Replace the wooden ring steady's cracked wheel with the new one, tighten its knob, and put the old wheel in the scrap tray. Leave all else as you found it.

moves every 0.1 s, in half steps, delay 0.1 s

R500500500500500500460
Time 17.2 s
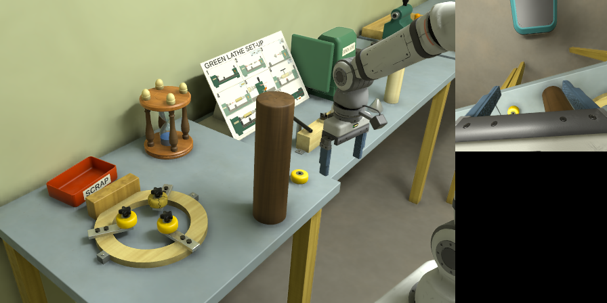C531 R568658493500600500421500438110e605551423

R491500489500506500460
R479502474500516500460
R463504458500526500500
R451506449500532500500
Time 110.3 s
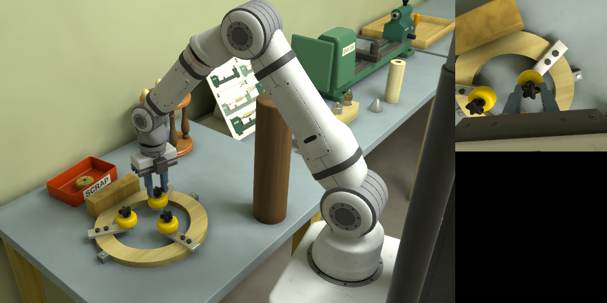C531 R453692513500600500582500557030e512570479

R499500498501580502500
R499500498501604502500
R499500498500614500500
R499500498500614500500
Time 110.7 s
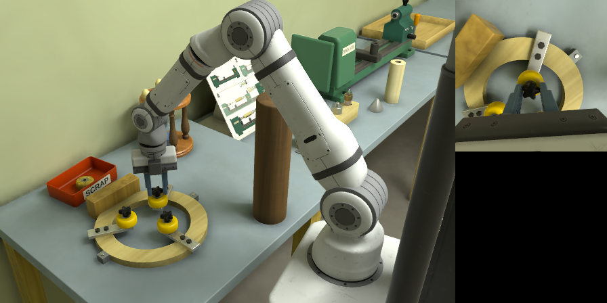C531 R453692513500600500600500496030e512570478

R499500498500614500500
R499500498501614502500
R499500498501614502500
R497500500500614500500
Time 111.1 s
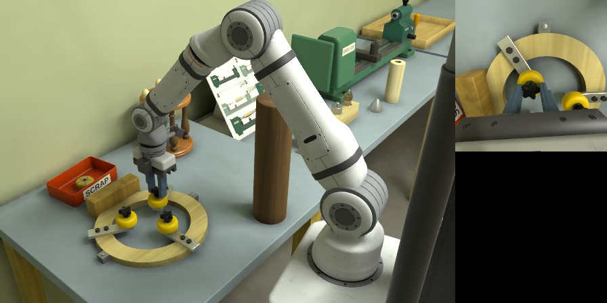C531 R453692512500600500564500423030e512570478

R497500500500614500500
R497500500501614502500
R497500500501614502500
R497500500500612500500
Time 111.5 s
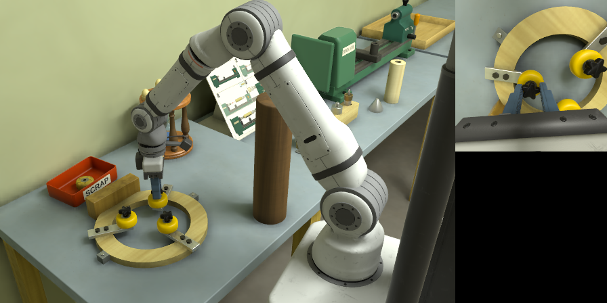C531 R453692512500600500496500400030e512570478

R497500500500612500500
R498500501501614502500
R498500501500614500500
R498500501500614500500
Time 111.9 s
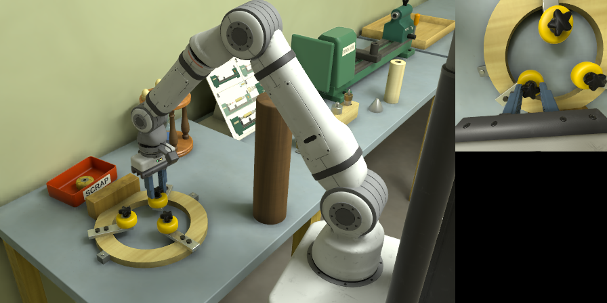C531 R453692512500600500423500436030e512570478

R498500501500614500500
R498500501500612500500
R498500501500612500500
R500500500500614500500
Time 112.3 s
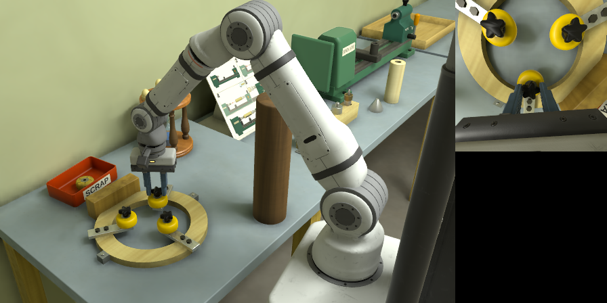C531 R453692512500600500401500514030e512571479

R500500500500614500500
R500500500500614500500
R500500500500614500500
R500500500500612500500
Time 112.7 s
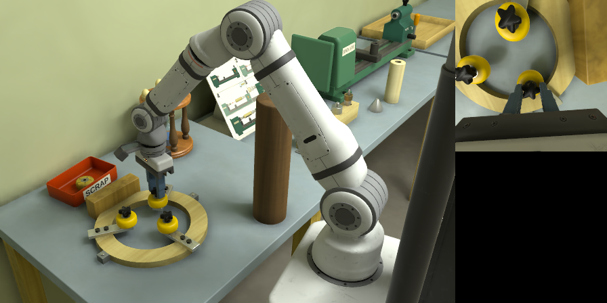C531 R453692513500600500444500583030e512571479

R500500500500612500500
R500500500500606500500
R500500500500568500500
hold
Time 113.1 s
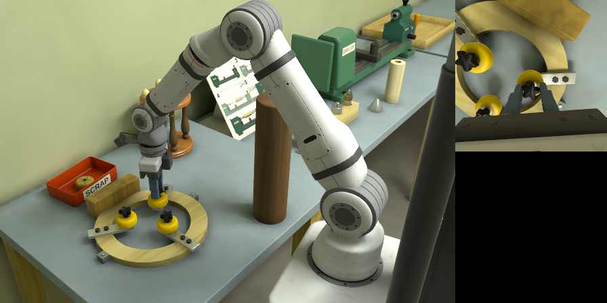C531 R453693513500600500522500597030e512571479

R500500500500504500500
hold
hold
R500500500500498500513
R500500500500490500500
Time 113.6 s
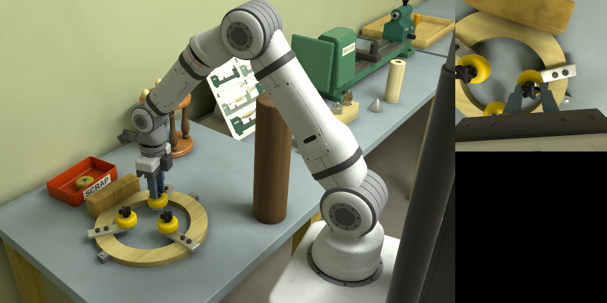C531 R453693513500600500533500594030e512571479

R499500498500452500500
R499500498500410500500
R500500500500390500500
R500500500500388500500
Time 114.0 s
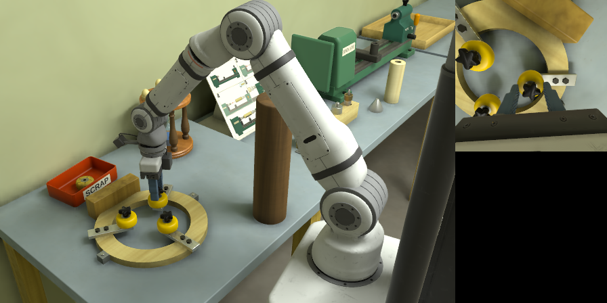C531 R453693513500600500499500600043e512571479

R500500500500388500500
R499500498500388500500
R500500500500386500500
R500500500500386500500
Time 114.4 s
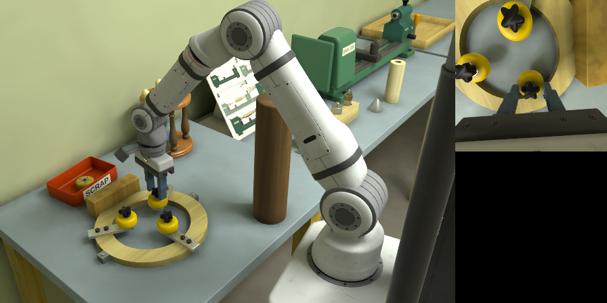C531 R453693513500600500426500567043e512571479

R502500499500388500500
R502498499500388500500
R500498500500388500500
R500500500500386500500
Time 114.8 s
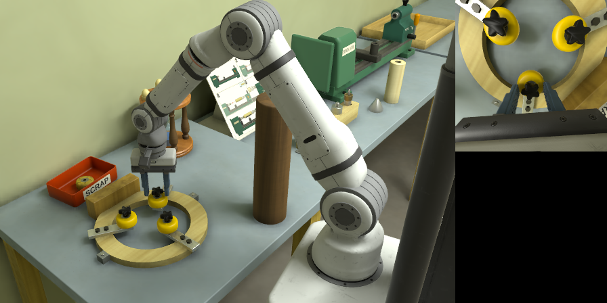C531 R453693512500600500401500490043e512570479

R500500500500386500500
R502500499502388499500
R501500502502388499500
R500500500500386500500
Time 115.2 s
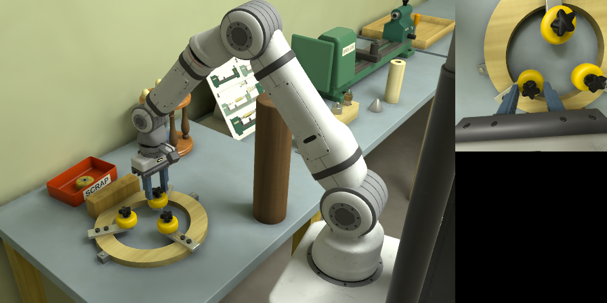C531 R453693512500600500441500419043e512571479

R500500500500386500500
R500498500500388500500
R500498500500388500500
R500500500500388500500
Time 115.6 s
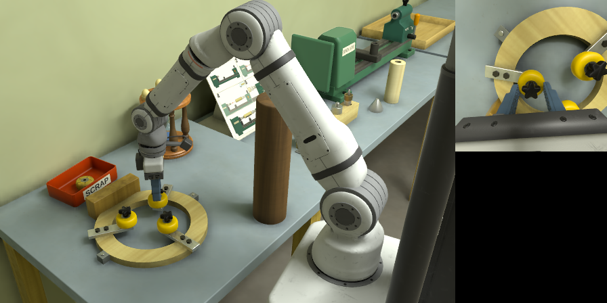C531 R453693512500600500520500402043e512571479

R500500500500388500500
R500500500500386500500
R500500500500386500500
R500500500500388500500
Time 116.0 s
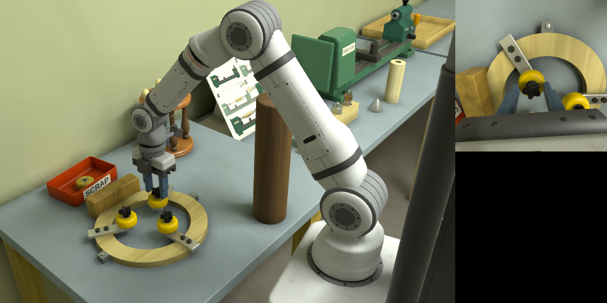C531 R453693513500600500586500449043e512571479

R500498500500388500500
R500498497501390502500
R500500497501408502500
R500500500500434500460
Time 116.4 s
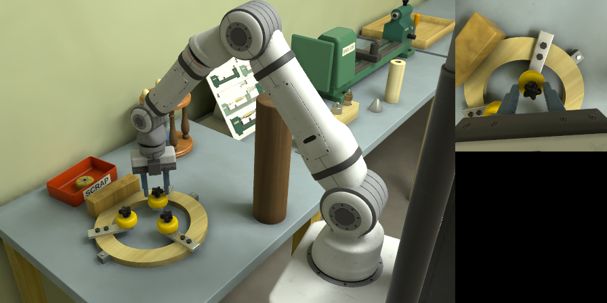C531 R453693512500600500596500529043e512571479

R500500500500462500460
R500500500500490500460
R500500500500526500461
R498500501500560500500
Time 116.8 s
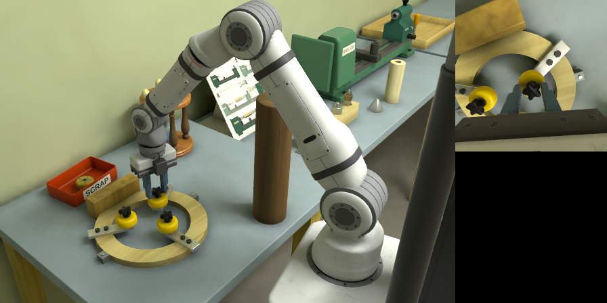C531 R453693512500600500582500557031e512571478

R498500501500588500500
R498500501500606500500
R498500501500614500500
R498500501500614500500
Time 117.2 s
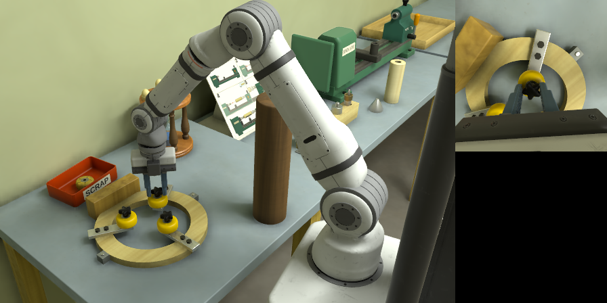C531 R453693512500600500600500502030e512571479

R500500500500614500500
R500500500500612500500
R500500500500612500500
R500500500500614500500
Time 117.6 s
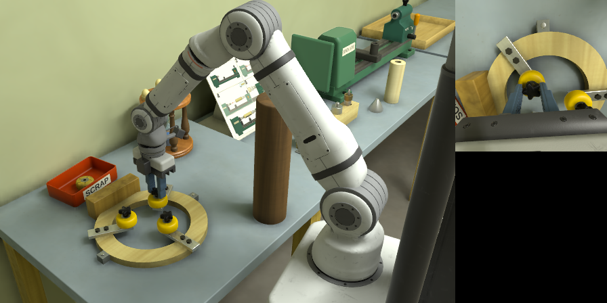C531 R453693513500600500569500427030e512571479

R500500500500614500500
R500500500500614500500
R500500500500614500500
R500500500500612500500
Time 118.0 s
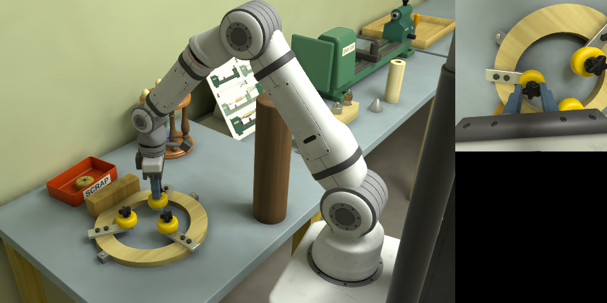C531 R453693513500600500492500400030e512571479

R500500500500612500500
R499500498500614500500
R499500498500614500500
R499500498500614500500
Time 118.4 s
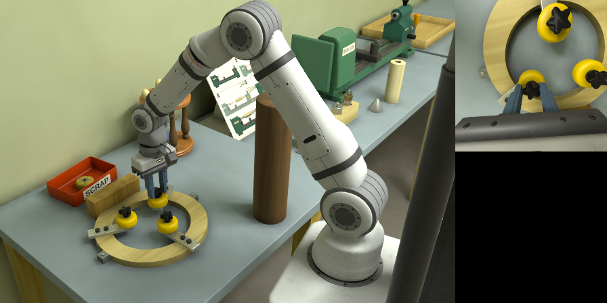C531 R453693513500600500421500439030e512571479

R499500498500614500500
R499500498500612500500
R499500498500612500500
R499500498500614500500
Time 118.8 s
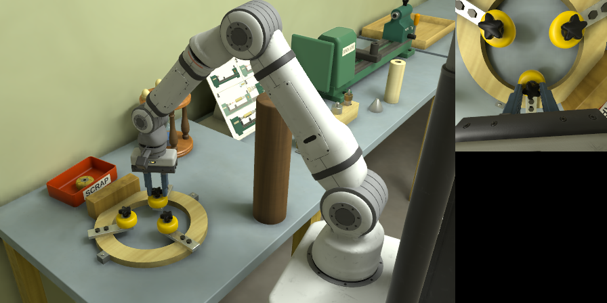C531 R453693513500600500402500518030e512571479

R499500498500614500500
R499500498500612500500
R497500500500612500500
R497500500500606500500
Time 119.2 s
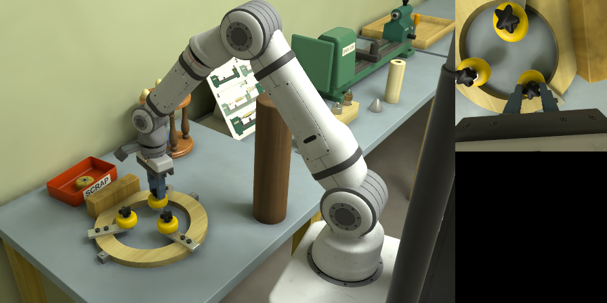C531 R453693512500600500448500585030e512571479

R497500500500568500500
R497500500500526500500
hold
hold
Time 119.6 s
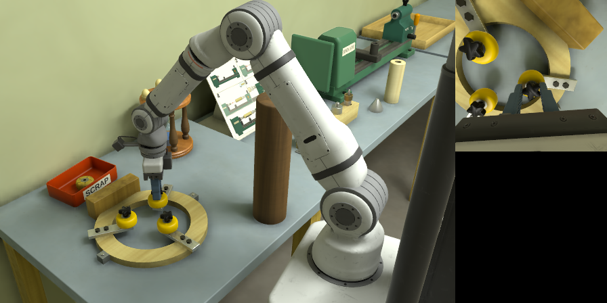C531 R453693512500600500495500600030e512571479

R499500498500498500513
R499500498500490500500
R500500500500454500500
R501498502500416500500
